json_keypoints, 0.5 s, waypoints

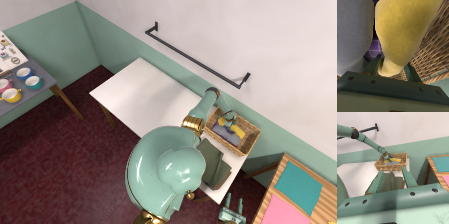R 384 48 344, 0 98 -21, 100 0 1, 48. L 343 640 57, 48 7 -87, 25 94 21, 62. Base. Camera 43 -168 1288, -17 49 -86, 91 42 6
{"right": {"points": [383.4, -69.7, 368.7, 349.5, 47.6, 343.3, 417.9, 47.6, 343.8]}, "left": {"points": [285.8, 631.9, 162.3, 353.7, 679.0, 66.1, 333.3, 601.8, 48.7]}, "base": [0.0, 0.0, 0.000]}

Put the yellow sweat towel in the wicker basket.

{"left": {"points": [282.1, 631.6, 171.7, 351.1, 682.1, 76.3, 328.7, 597.6, 57.3]}, "base": [0.2, 0.0, 0.000]}
